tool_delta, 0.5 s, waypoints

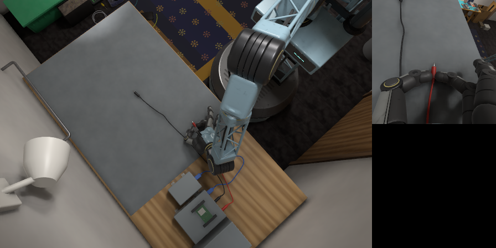R 47 1197 230, -31 69 65, 81 -16 56, 4, tips 0 -16 158, 30 100 174, 0 12 160, -30 116 165. Camera 1207, 0 98 20, 100 0 0

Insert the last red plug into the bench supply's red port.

R494500447517505483496t500523485i500496502m500467474r500493506
